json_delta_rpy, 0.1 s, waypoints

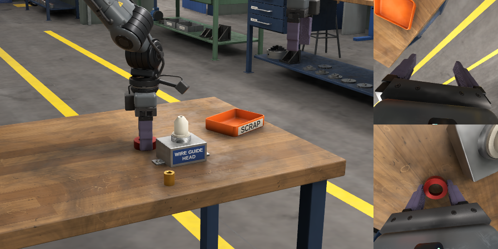R 218 -307 16, 0 0 -100, 56 -83 0, 55. L 453 98 202, 0 0 -100, 0 100 0, 94. Base. Camera 922 -1458 491, -44 85 -31, 89 46 0

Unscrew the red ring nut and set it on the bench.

{"right": {"position": {"x": 0.3, "y": -0.2, "z": -0.3}, "rotation": {"roll": -0.1, "pitch": 0.0, "yaw": 0.1}, "grip": 0.76}, "left": {"position": {"x": 0.0, "y": 0.0, "z": -0.1}}, "base": {"forward": -0.1, "left": 0.1, "turn_left": 0.0}}
